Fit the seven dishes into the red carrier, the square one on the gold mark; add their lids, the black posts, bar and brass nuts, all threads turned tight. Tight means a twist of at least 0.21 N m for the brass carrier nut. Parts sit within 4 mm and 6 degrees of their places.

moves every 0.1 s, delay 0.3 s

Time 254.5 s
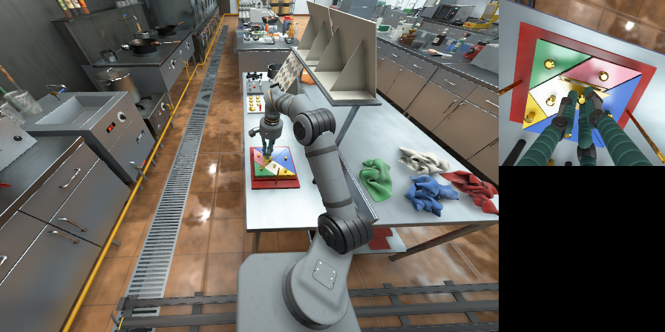C549 R522651403499600502412498547015e543570347

R501500500
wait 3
R500504500499500500500
R500508500
R500511500499500500500
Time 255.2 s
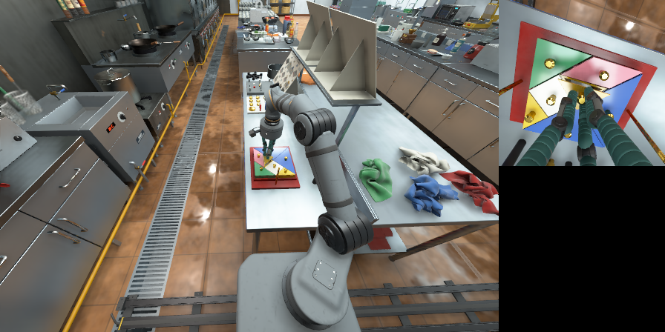C549 R522651402499600502412498547015e543570346

R500512500
R500510500
R500507500
hold
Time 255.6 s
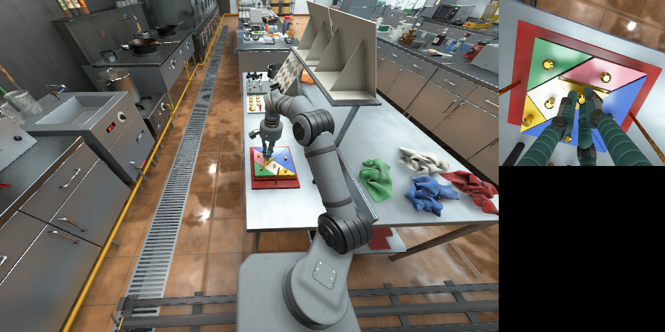C549 R522654402499600500412499547015e543571348

hold
hold
R500501500500500500518
hold
hold
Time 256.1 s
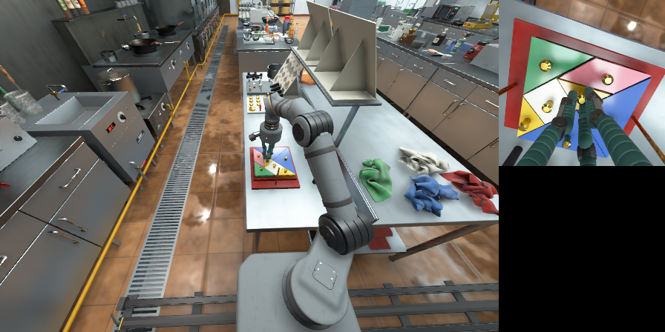C549 R522657403499600500412499547015e543573348

hold
hold
hold
hold
